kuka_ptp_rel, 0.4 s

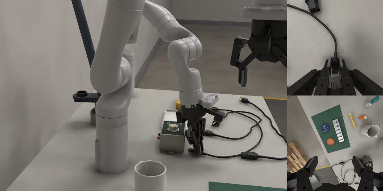R joints -26 14 17 84 -7 81 107, 400 -583 342, 5 2 -100, -89 45 -4, 85. L joints 83 56 27 76 -20 44 -28, 326 -245 28, 19 -9 -98, -45 -89 0, 18. Camera 147 -1324 561, 0 95 -32, 100 1 2

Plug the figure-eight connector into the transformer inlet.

L: PTP_REL {A1 0.56, A2 -4.17, A3 3.14, A4 6.29, A5 -0.49, A6 0.33, A7 -5.50}
L: GRIP(0.2)
